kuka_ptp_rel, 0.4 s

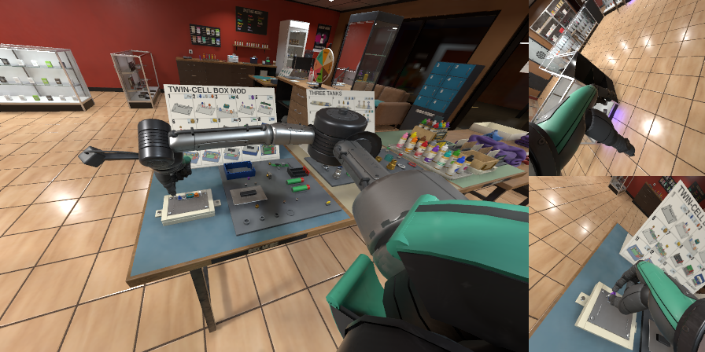R joints 103 41 -95 108 54 -86 89, 556 -127 63, 4 -1 -100, 94 -35 4, 0, tips 15 37 124, 16 57 125, 6 44 68, -10 41 60, -21 40 55. L joints 110 68 -61 106 69 -111 58, 477 360 298, 0 0 -100, -85 -53 0, 96, tips 15 12 123, 21 -106 124, 4 -106 125, -13 -107 122, -28 -104 102. Torso joints 232. Base. Head -40 30. Camera 131 -58 399, 58 -56 -59, -64 -76 9

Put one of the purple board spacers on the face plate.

R: PTP_REL {A1 -0.57, A2 -0.05, A3 -0.25, A4 -0.11, A5 -0.62, A6 0.38, A7 0.26}
